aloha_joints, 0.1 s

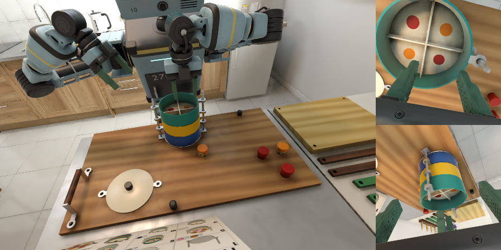R joints 113 58 -40 131 -63 93 -172, 351 -184 1139, 16 50 -85, -95 30 0, 110. L joints 140 18 -87 98 112 -96 81, 436 27 1083, 0 0 -100, 2 100 0, 55. Torso joints 393. Base. Camera 973 -30 1410, -75 8 -66, 16 98 -7
[2.436, 0.310, -1.514, 1.718, 1.956, -1.681, 1.419, 0.50, 1.968, 1.018, -0.699, 2.292, -1.102, 1.631, -3.004, 1.00, 0.393, 0.000, 0.000, 0.000]

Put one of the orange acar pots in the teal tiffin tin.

[2.398, 0.359, -1.529, 1.639, 1.903, -1.705, 1.279, 0.50, 1.968, 1.017, -0.698, 2.292, -1.102, 1.632, -3.004, 1.00, 0.392, 0.000, 0.000, 0.000]
